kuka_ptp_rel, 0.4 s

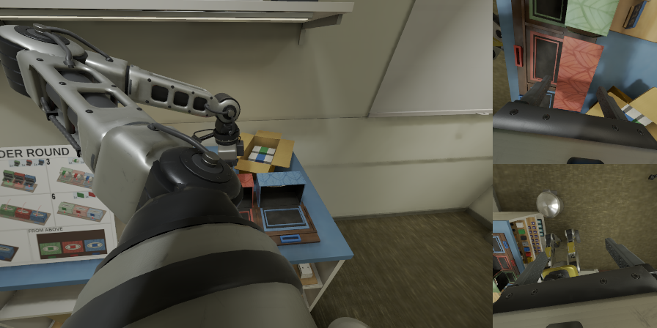R joints 159 43 -122 98 -41 105 -133, 338 -221 429, 0 0 -100, 0 -100 0, 110. L joints 59 134 -78 127 -79 69 159, 150 501 131, 0 0 -100, 24 97 0, 86. Torso joints 364. Base. Head 72 35. Camera 67 83 474, 26 77 -58, 95 -31 0

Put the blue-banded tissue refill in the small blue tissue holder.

R: PTP_REL {A1 0.05, A2 0.00, A3 0.02, A4 -0.11, A5 0.03, A6 0.11, A7 -0.05}
L: PTP_REL {A1 -1.81, A2 -13.83, A3 6.10, A4 -18.54, A5 0.82, A6 6.17, A7 -11.02}
